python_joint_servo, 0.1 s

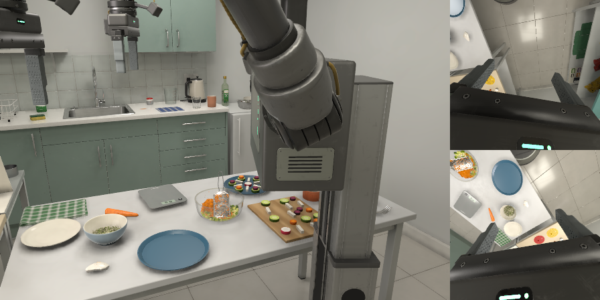R joints 161 -4 -139 92 -27 69 -165, 455 -46 617, 0 0 -100, 0 100 0, 110. L joints 152 29 -142 87 -84 51 126, 499 370 591, 0 0 -100, 0 100 0, 110. Torso joints 825. Base. Camera 207 847 665, 0 -96 -29, -100 0 -1
right.servo_j([2.815, -0.064, -2.432, 1.611, -0.468, 1.203, -2.886])
right.gripper.move(0.110)
left.servo_j([2.652, 0.500, -2.482, 1.515, -1.460, 0.894, 2.193])
left.gripper.move(0.110)
torso.move(0.825)
base.move(0.000, 0.000, 0.000)

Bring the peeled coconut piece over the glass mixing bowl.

right.servo_j([2.811, -0.075, -2.428, 1.600, -0.469, 1.208, -2.882])
left.servo_j([2.656, 0.510, -2.489, 1.517, -1.462, 0.892, 2.183])
base.move(0.000, 0.000, 0.075)
